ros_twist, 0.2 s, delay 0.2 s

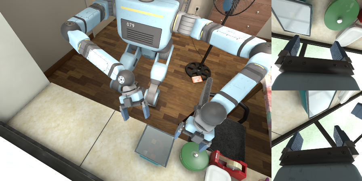R 680 224 203, 52 54 -66, -26 84 48, 94. L 687 463 200, 28 -9 -96, 3 100 -8, 94. Camera 951 328 771, -56 -23 -80, -42 91 3

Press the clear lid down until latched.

right_twist: {linear: {x: 0.000, y: 0.000, z: 0.000}, angular: {x: 0.00, y: 0.00, z: 0.00}}
right_gripper: {position: 0.094}
left_twist: {linear: {x: 0.000, y: 0.000, z: 0.000}, angular: {x: 0.00, y: 0.00, z: 0.00}}
left_gripper: {position: 0.094}
